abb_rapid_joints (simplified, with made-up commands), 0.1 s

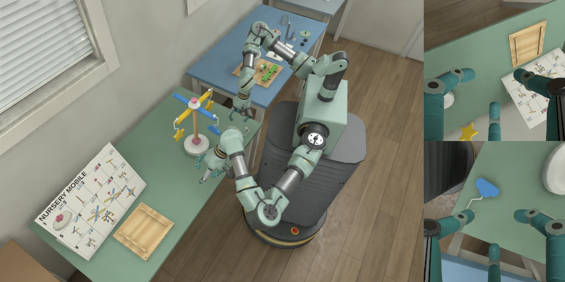R joints 111 22 -110 125 -110 83 -89, 388 -57 169, 9 1 -100, 96 -26 8, 64, tips 0 -40 146, 35 20 146, -35 20 146. L joints 92 73 -68 128 -147 131 89, 431 398 280, 38 18 -91, 2 98 20, 63, tips 0 40 147, 34 -20 147, -34 -19 147. Torso joints 277. Base. Camera 229 988 1298, 17 -59 -79, -96 -28 0
T_ROB_R: MoveAbsJ [111.0,21.7,-109.8,125.1,-109.5,82.6,-88.6], v10, fine, tool0;
T_ROB_R: g_MoveTo 64.5;
T_ROB_R: Set_thumb [0.0,-40.3,146.2];
T_ROB_R: Set_index [34.6,20.2,146.3];
T_ROB_R: Set_middle [-35.0,20.1,146.5];
T_ROB_L: MoveAbsJ [92.4,73.2,-67.7,127.8,-147.1,130.9,88.7], v10, fine, tool0;
T_ROB_L: g_MoveTo 63.1;
T_ROB_L: Set_thumb [0.0,39.6,146.7];
T_ROB_L: Set_index [34.2,-19.7,147.0];
T_ROB_L: Set_middle [-34.5,-19.4,146.8];
Set_torso [277.1];
Set_base [0.0,0.0,0.0];

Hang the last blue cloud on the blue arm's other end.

T_ROB_R: MoveAbsJ [108.2,19.3,-112.2,123.5,-109.7,80.1,-98.5], v150, fine, tool0;
T_ROB_R: Set_thumb [0.0,-40.6,146.1];
T_ROB_R: Set_index [34.7,20.4,146.2];
T_ROB_R: Set_middle [-35.4,20.3,146.4];
T_ROB_L: Set_thumb [0.0,39.6,146.8];
T_ROB_L: Set_index [34.2,-19.8,147.0];
T_ROB_L: Set_middle [-34.7,-19.0,146.3];
Set_base [-0.1,0.0,0.0];
